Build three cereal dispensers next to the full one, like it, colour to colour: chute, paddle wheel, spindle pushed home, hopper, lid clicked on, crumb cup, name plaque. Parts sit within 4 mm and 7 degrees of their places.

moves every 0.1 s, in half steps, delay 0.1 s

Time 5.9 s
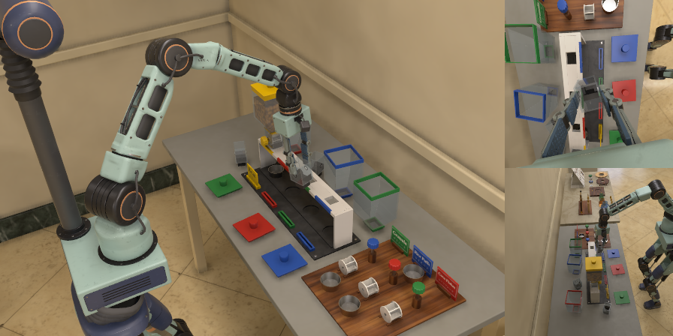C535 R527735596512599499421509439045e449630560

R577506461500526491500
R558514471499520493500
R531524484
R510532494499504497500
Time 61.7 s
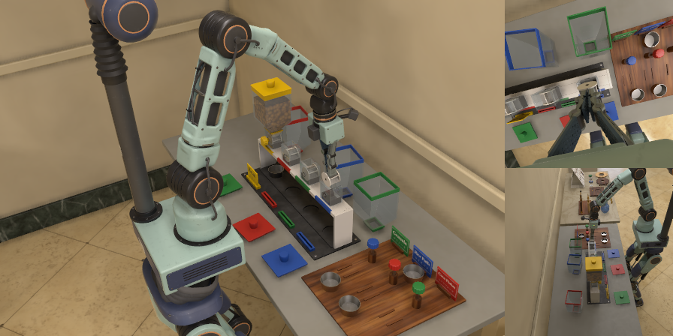C535 R545735587509600504545500411001e482611544

R500502500
R504506502498500504500
R505508503495500509500
R505512503494500511500
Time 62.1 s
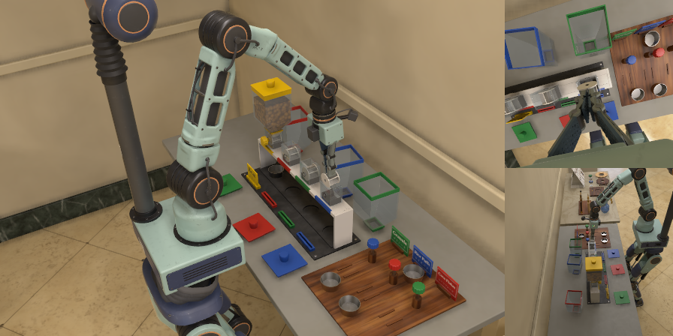C535 R545736587507600503545500411001e484612545

R505516503495500509500
R504524502497500505500
R504534502498500504500
R501540503
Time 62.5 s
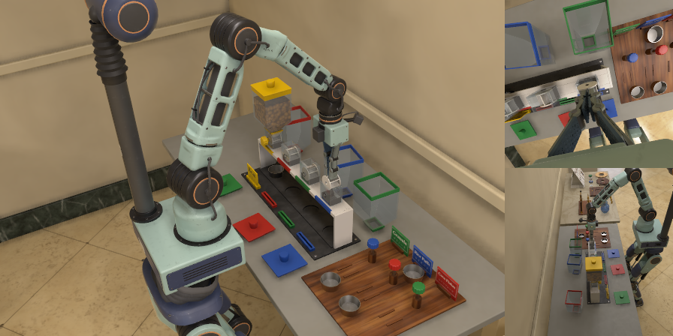C535 R546740587501600500545499411001e490615549

R499540502
R500532500
R500524500
hold
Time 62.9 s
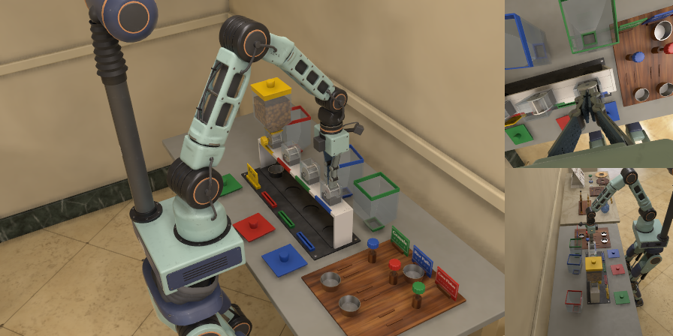C535 R546748587501600500545499411001e493618551

R500502500
hold
hold
R500500500500500500510
